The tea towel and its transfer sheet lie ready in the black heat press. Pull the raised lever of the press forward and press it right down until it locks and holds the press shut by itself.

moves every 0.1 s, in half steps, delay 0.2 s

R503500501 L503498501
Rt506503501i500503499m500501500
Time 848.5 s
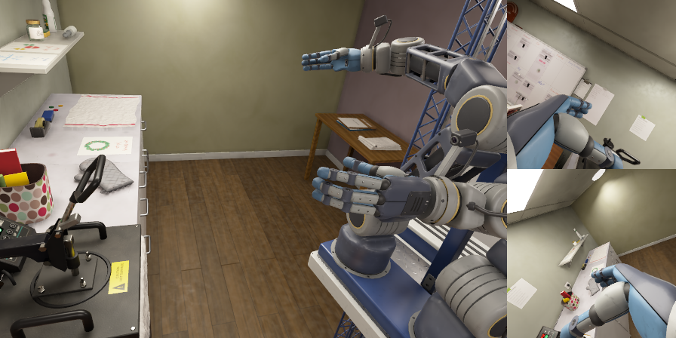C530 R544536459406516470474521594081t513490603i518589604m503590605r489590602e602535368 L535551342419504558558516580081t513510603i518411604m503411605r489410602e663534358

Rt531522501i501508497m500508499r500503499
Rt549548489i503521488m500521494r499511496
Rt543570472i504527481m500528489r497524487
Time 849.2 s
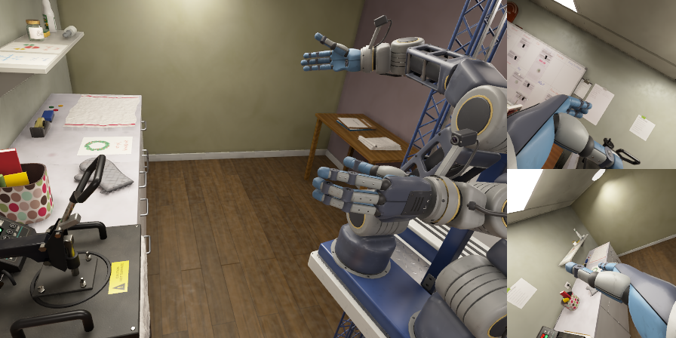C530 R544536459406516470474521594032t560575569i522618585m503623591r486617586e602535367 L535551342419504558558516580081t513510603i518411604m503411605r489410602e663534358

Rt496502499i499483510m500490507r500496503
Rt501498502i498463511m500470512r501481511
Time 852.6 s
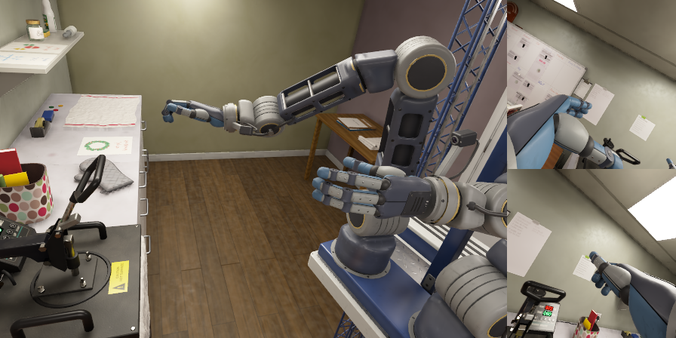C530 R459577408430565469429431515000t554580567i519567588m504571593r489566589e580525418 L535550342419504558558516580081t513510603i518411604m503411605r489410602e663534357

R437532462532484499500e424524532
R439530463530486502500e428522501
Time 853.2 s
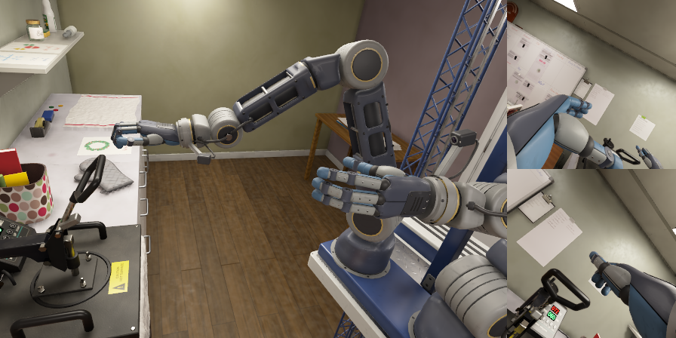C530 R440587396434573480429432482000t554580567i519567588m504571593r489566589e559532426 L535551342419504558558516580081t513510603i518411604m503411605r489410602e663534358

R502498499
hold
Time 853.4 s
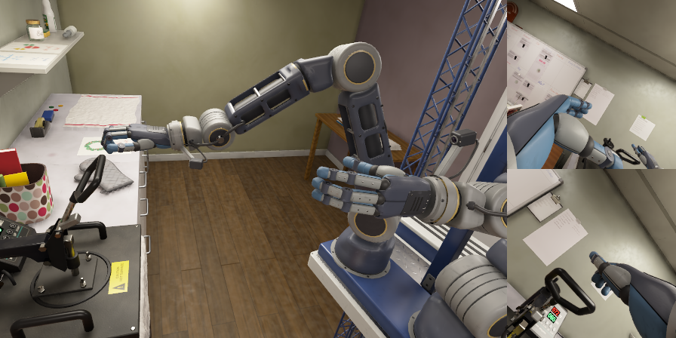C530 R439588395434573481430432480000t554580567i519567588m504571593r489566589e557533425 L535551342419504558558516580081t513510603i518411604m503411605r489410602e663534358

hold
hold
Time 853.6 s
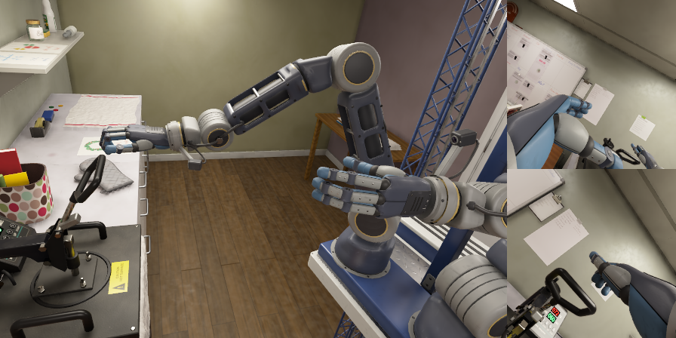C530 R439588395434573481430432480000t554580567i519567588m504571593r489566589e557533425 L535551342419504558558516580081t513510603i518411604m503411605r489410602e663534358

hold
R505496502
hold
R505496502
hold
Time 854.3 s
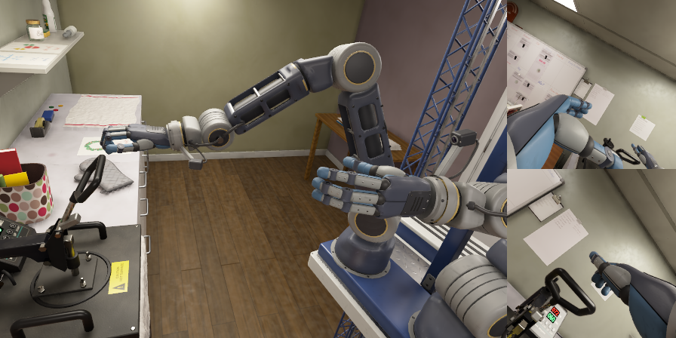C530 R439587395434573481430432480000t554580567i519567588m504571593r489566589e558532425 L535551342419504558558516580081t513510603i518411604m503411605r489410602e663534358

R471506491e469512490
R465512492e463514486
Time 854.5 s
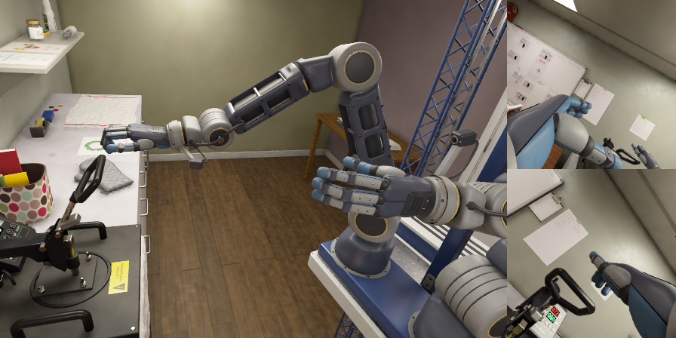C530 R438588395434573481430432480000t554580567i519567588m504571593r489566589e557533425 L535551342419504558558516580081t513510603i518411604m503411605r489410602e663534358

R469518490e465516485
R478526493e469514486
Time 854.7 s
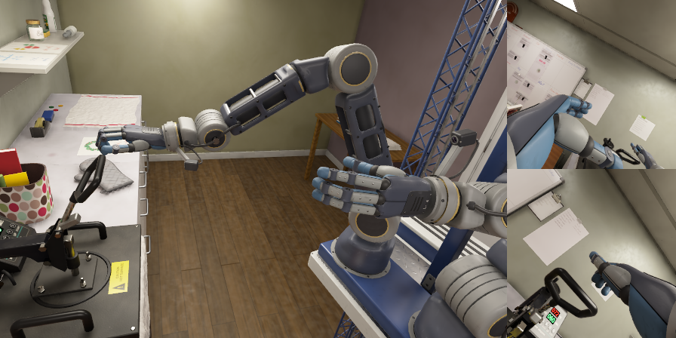C530 R434589394434573481430432480000t554580567i519567588m504571593r489566589e553534424 L535551342419504558558516580081t513510603i518411604m503411605r489410602e663534358

R488530496e475512484
R498534501e481508484
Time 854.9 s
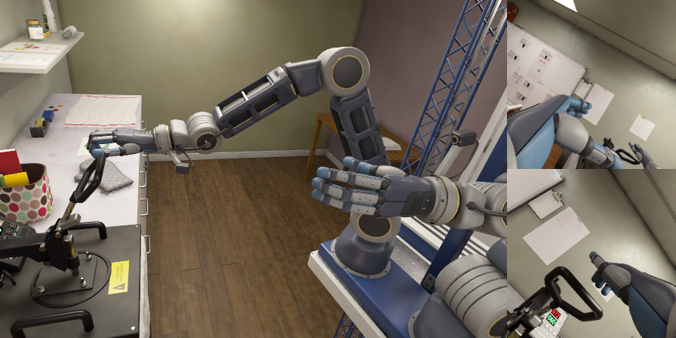C530 R431591393434573481430432480000t554580567i519567588m504571593r489566589e549536422 L535551342419504558558516580081t513510603i518411604m503411605r489410602e663534358

R505534502i500489494m500488493r501489494e486506484
R510524503e493502488
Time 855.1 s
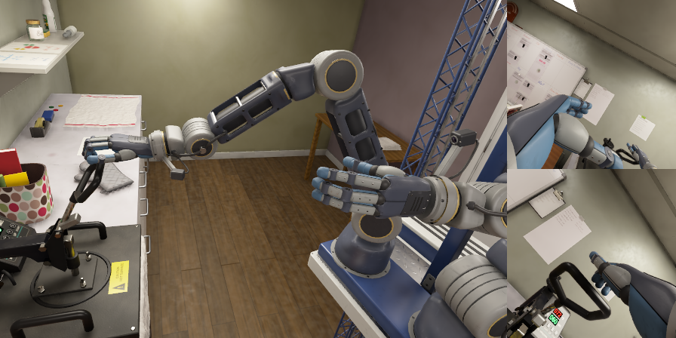C530 R430596393434573481430432480000t554580567i519567588m504571593r489566589e547537420 L535551342419504558558516580081t513510603i518411604m503411605r489410602e663534358

R517518505i500501500m500488493r500501500e500498489
R527514509i500497498m500497498r500497498e508494488
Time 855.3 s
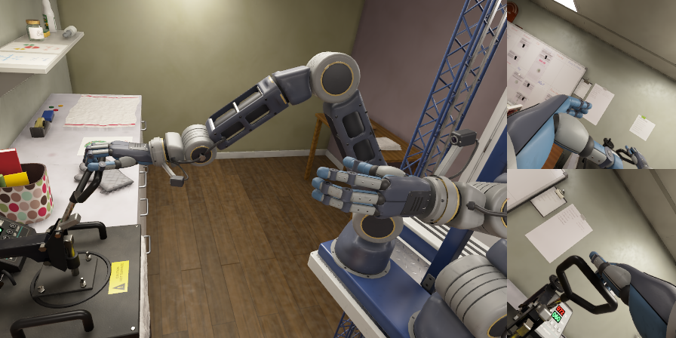C530 R430599393434573481430432480000t554580567i519563586m504565590r489562587e545538419 L535551342419504558558516580081t513510603i518411604m503411605r489410602e663534358

R534518511i500496498m500497497r500496498e509494484
R539530513499500503500i500494496m500496497r500494497e506496481
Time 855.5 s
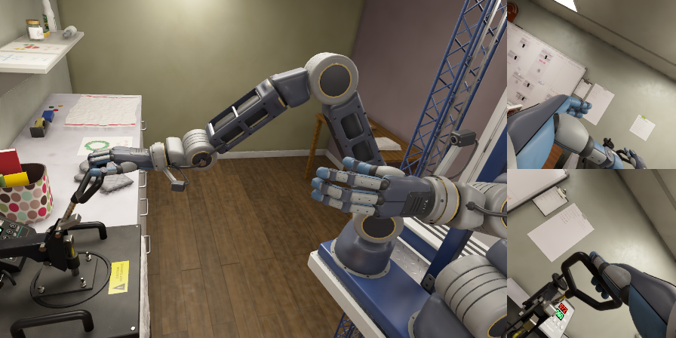C530 R432601393435573481430432480000t554581567i519563586m504558586r489561587e546537417 L535551342419504558558516580081t513510603i518411604m503411605r489410602e663534358

R543538514i499494496m500495496r500494497e501498478
R546550515499500503500i499494495m500495495r500494496e492502477
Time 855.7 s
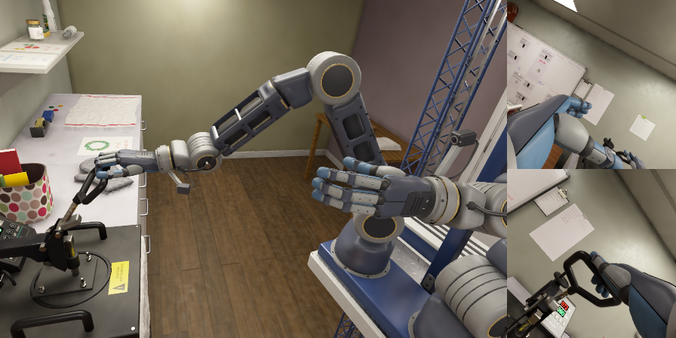C530 R436605394434573481430432480000t554581567i519559584m504557584r489558585e547537415 L535551342419504558558516580081t513510603i518411604m503411605r489410602e663534358

R546560515500500504500m500495495e483510477
R542566514i500495497r500496497e473518474
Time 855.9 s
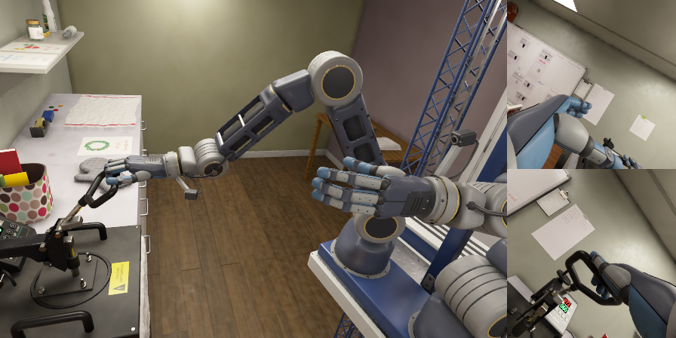C530 R440610396434573480430431480000t554581566i519557583m504553582r489555583e546537413 L535551342419504558558516580081t513510603i518411604m503411605r489410602e663534358

R537568514i500497498m500497497e464524471
R530572512499502503500e452532469 L503498501
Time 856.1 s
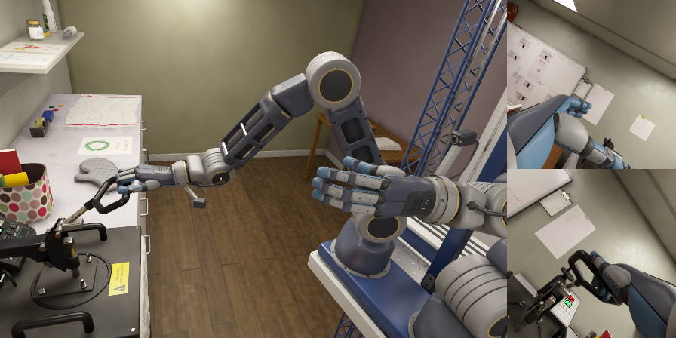C530 R444617397433572480431430480000t554581566i519555581m504551579r489553581e543539410 L535551342419504558558516580081t513510603i518411604m503411605r489410602e663535358

R525576510e444544463
R518578508500502504500e440554465
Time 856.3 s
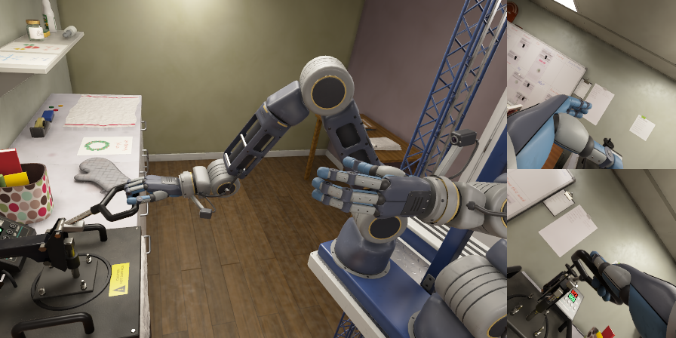C530 R446623398433572480431430480000t554581566i519554581m504550578r489553581e538542407 L535550342419504558558516580081t513510603i518411604m503411605r489410602e663534358

R508580505i500499499r500499499
R501580504
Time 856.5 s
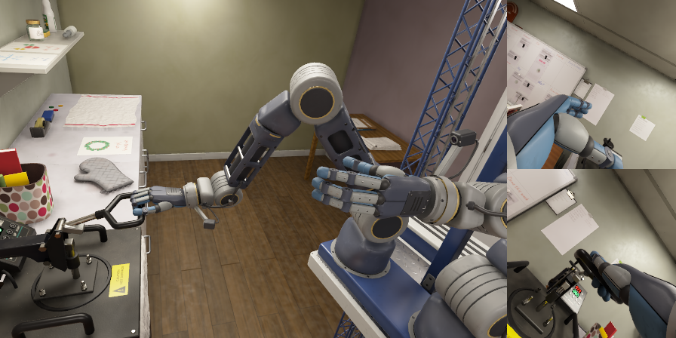C530 R448631398433571480432430480000t554581566i519554581m504550578r489553581e532547403 L535551342419504558558516580081t513510603i518411604m503411605r489410602e663534358

R494578502499502503500
R485578499500502504500
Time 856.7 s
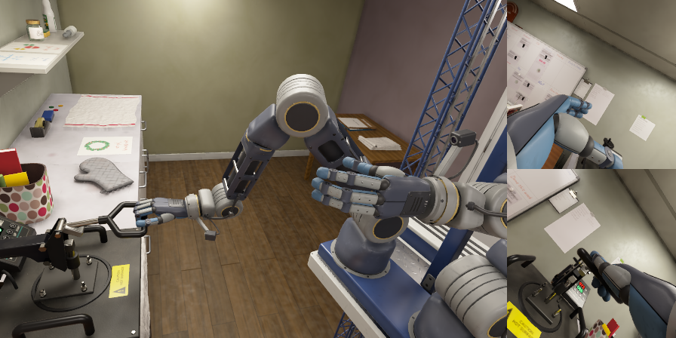C530 R448642398432570480433429480000t554581565i519554581m504550578r489553581e526554401 L535551342419504558558516580081t513510603i518411604m503411605r489410602e663534358

R478578498
R470574494499500503500
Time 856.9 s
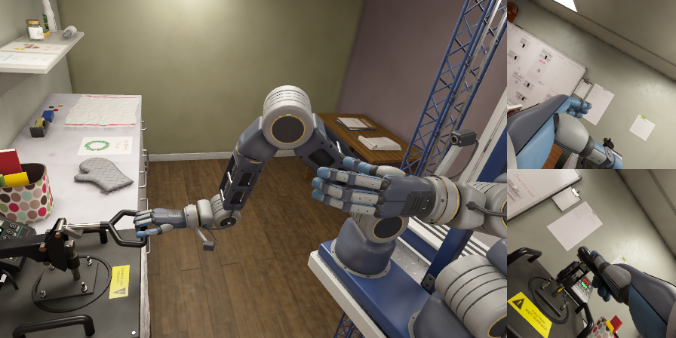C530 R446650398431569479434428481000t554581565i519554580m504550577r489553581e520561400 L535551342419504558558516580081t513510603i518411604m503411605r489410602e663534358

R466570494e459568509
R459566492501502502500e463564522
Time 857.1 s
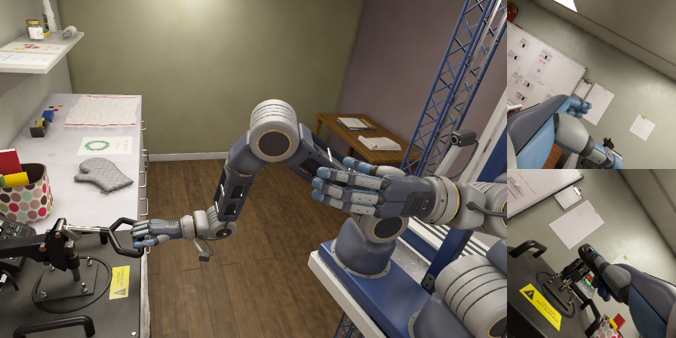C530 R443657397430568478435427481000t555582564i519554580m504549577r489552580e515568400 L535551342419504558558516580081t513510603i518411604m503411605r489410602e663534358

R453564489e469562524
R451562488e475556518
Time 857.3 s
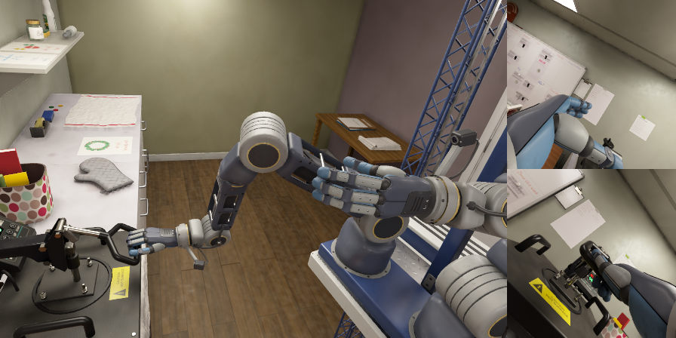C530 R440661396429567477436426481000t556583561i519554580m504549577r489552580e511574403 L535550342419504558558516580081t513510603i518411604m503411605r489410602e663534358

R453558488505506496500e478552510
R460538489e484538504
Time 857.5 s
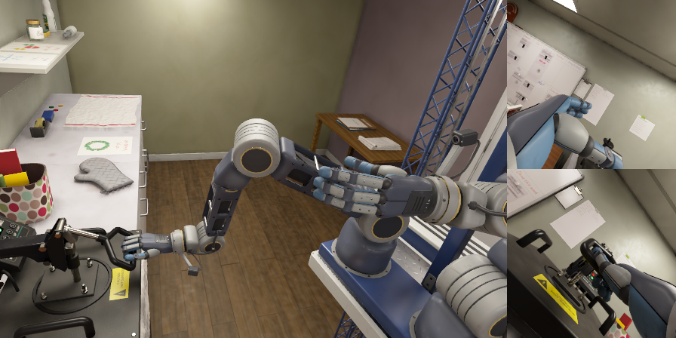C530 R435667395429566476436425482000t556583561i519553580m504549577r489552580e509580405 L535551342419504558558516580081t513510603i518411604m503411605r489410602e663534358

R479514495503502501500i501509505m500516513r500509506e491522505
R496502500i501511506m500523517r500511507
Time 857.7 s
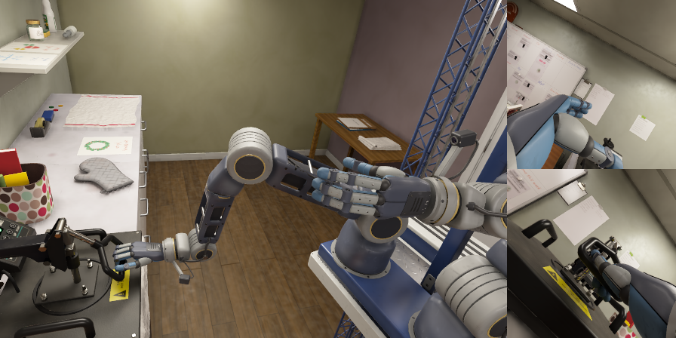C530 R428673393430568478435426481000t554581566i519554581m504550578r489553581e507585406 L534551342419504558558516580081t513510603i518411604m503411605r489410602e663534357

R493506498i501513506m501526514r500513506
Ri500509503m501511504r500508503
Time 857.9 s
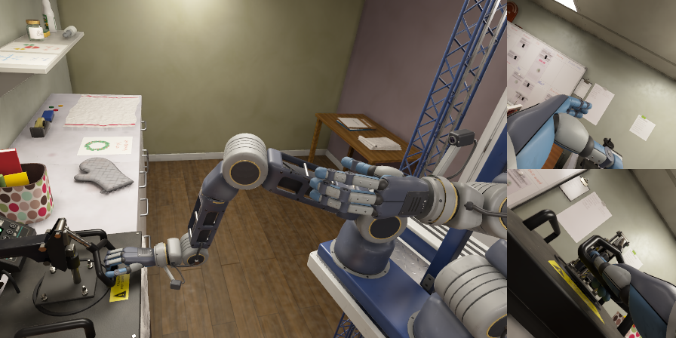C530 R428673393429567478435426481000t554581566i519558584m503556586r489557584e506586406 L535550342419504558558516580081t513510603i518411604m503411605r489410602e663534358

Rt499499502i500503501m501501499r500503501
Rt499498503m500496499
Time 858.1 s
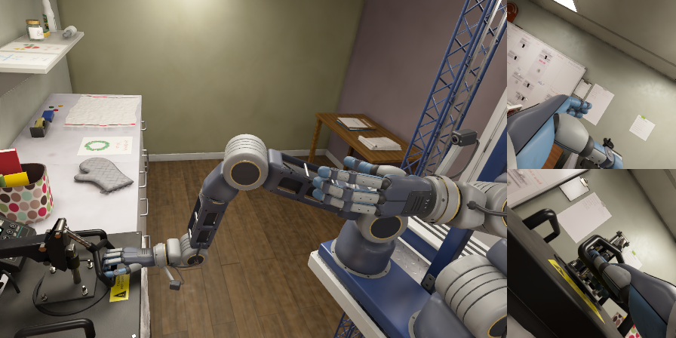C530 R428673393429567478436426481000t554581565i520567588m504574595r489566588e506587406 L535551342419504558558516580081t513510603i518411604m503411605r489410602e663534358

Rr500499500
R500502500t500498504
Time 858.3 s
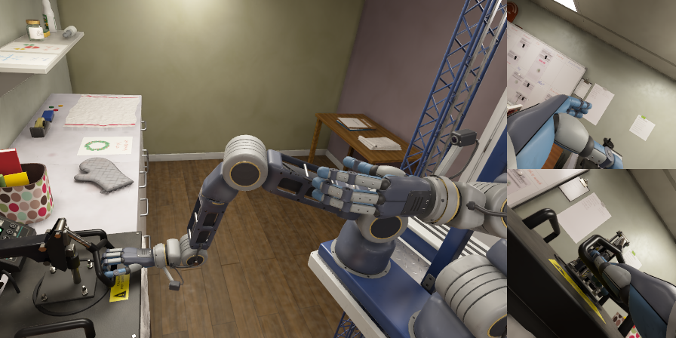C530 R428673393429567478436425481000t554582565i519568588m504571594r489567589e506587406 L535551342419504558558516580081t513510603i518411604m503411605r489410602e663534358

R503498501t500498504
R505494502t500497504
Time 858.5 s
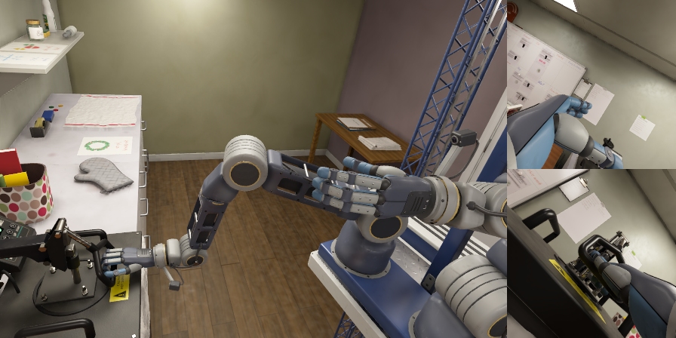C530 R428673393429567478436425481000t554581566i519568588m504571594r489566589e506587406 L535551342419504558558516580081t513510603i518411604m503411605r489410602e663534358

R503492503
R501488502
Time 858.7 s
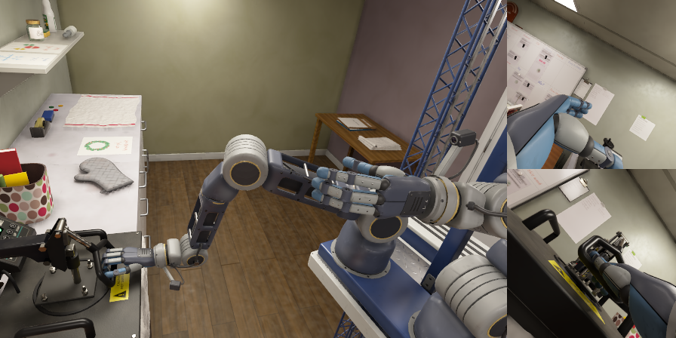C530 R428672393429567478436426481000t554580568i519568588m504570594r489566589e506586406 L535551342419504558558516580081t513510603i518411604m503411605r489410602e663534358

R500484500
R504478500
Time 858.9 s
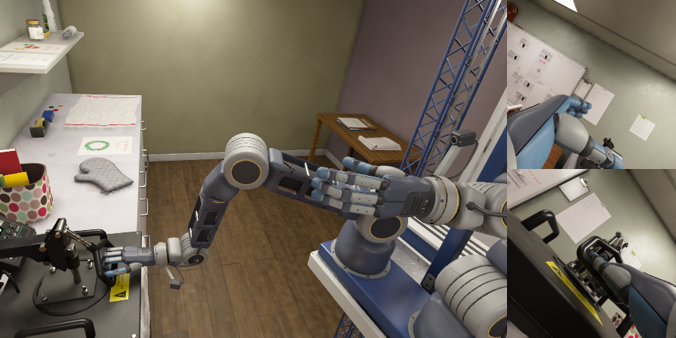C530 R428672393429567479436426481000t554579569i519568588m504570594r489566589e507585406 L535551342419504558558516580081t513510603i518411604m503411605r489410602e663534358

R514470503t500501499
R524462506t500502498e515464490
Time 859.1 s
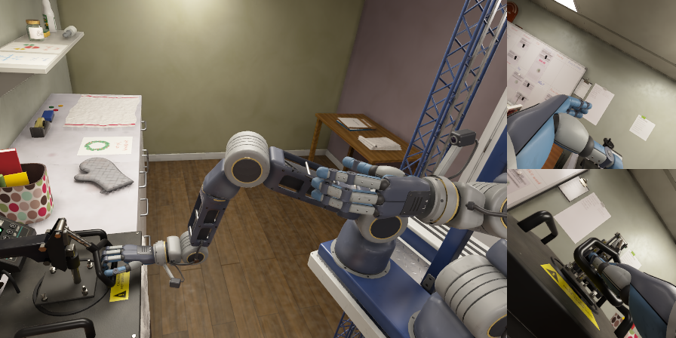C530 R429669393429567479435426481000t554579569i519568588m504570594r489566589e507583406 L535551342419504558558516580081t513510603i518411604m503411605r489410602e663534358

R533452509e521454482
R541444513
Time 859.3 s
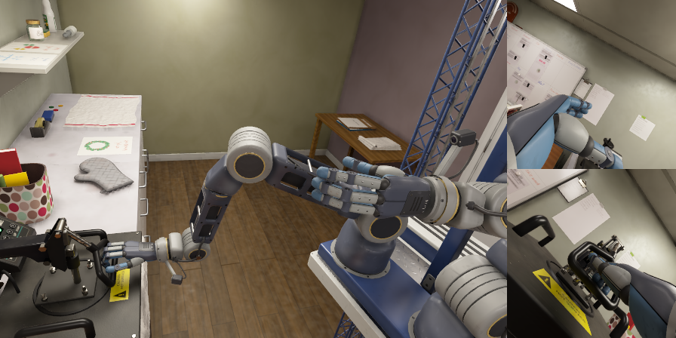C530 R431665394429567479436426481000t554580568i519568588m504570594r489566589e509579405 L535551342419504558558516580081t513510603i518411604m503411605r489410602e663534358

R546436515
R548434514e539438490
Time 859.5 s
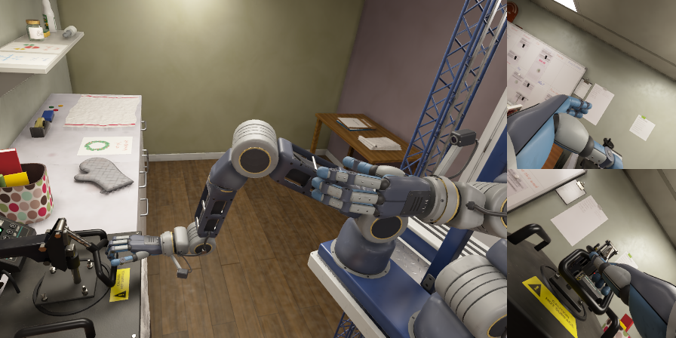C530 R436658396429567479436426481000t554580567i519568588m504570594r489566589e512573404 L535551342419504558558516580081t513510603i518411604m503411605r489410602e663534358

R545434511e541442478
R538438510
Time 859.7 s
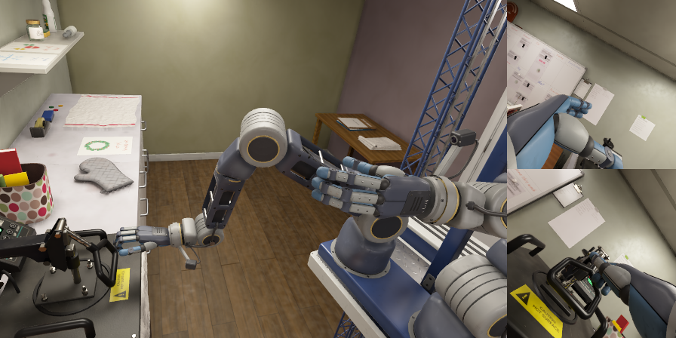C530 R440653397429567479436426481000t554580567i519568588m504570594r489566589e516566403 L535551342419504558558516580081t513510603i518411604m503411605r489410602e663534358

R529450509
R519466506
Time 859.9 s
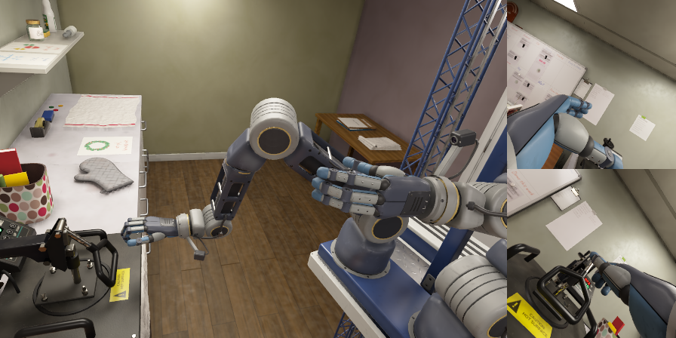C530 R445645398429567479436426481000t554580567i519568588m504570594r489566589e521559402 L535551342419504558558516580081t513510603i518411604m503411605r489410602e663534358

R510482503
hold
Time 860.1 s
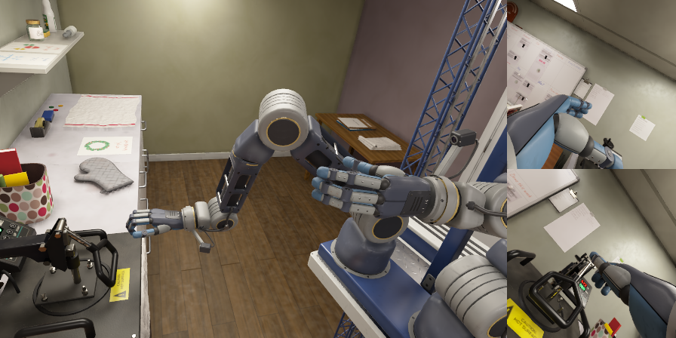C530 R446642398429567479436426481000t554580567i519568588m504570594r489566589e524556402 L535551342419504558558516580081t513510603i518411604m503411605r489410602e663534358

R503498501
hold
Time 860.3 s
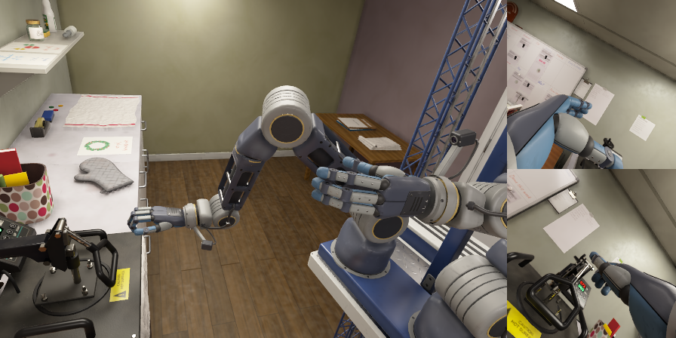C530 R446642398429567479436426481000t554580567i519568588m504570594r489566589e524556402 L535551342419504558558516580081t513510603i518411604m503411605r489410602e663534358

hold
hold
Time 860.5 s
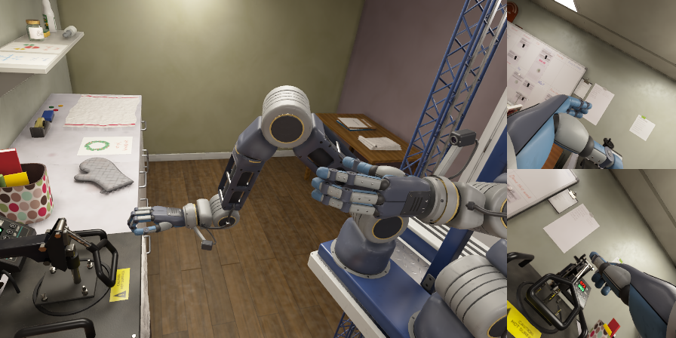C530 R446642398429567479436426481000t554580567i519568588m504570594r489566589e524556402 L535551342419504558558516580081t513510603i518411604m503411605r489410602e663534357

hold
hold
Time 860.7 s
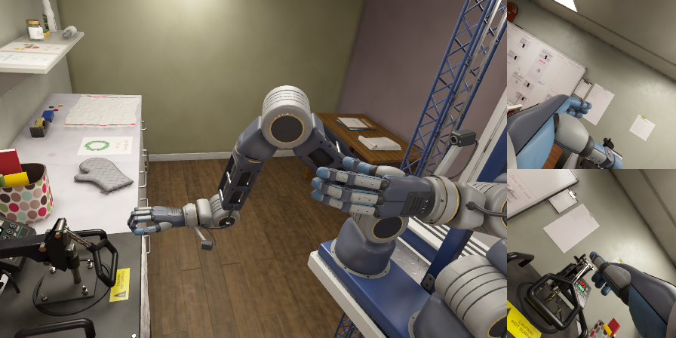C530 R446642398429567479436426481000t554580567i519568588m504570594r489566589e524556402 L535551342419504558558516580081t513510603i518411604m503411605r489410602e663534358

hold
hold
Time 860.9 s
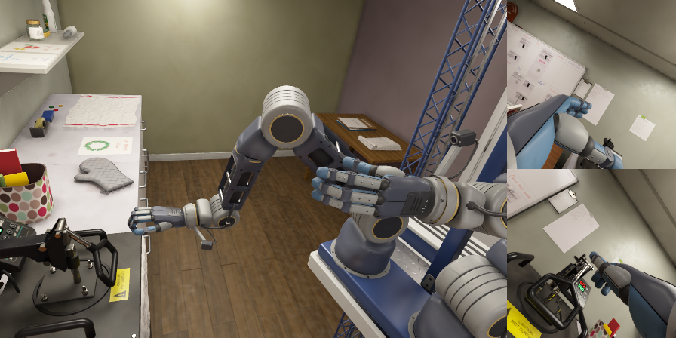C530 R446642398429567479436426481000t554580567i519568588m504570594r489566589e524556402 L535551342419504558558516580081t513510603i518411604m503411605r489410602e663534358

done
